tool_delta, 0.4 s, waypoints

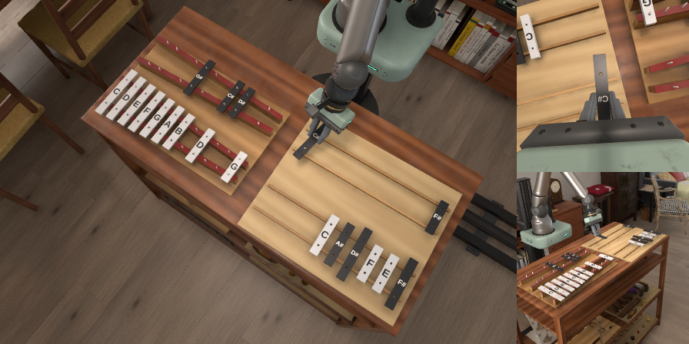R 128 988 450, -23 94 -25, -73 0 69, 22. Base. Camera 1942, -2 94 33, 100 2 0

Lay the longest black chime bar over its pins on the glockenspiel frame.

R527650508502500493491
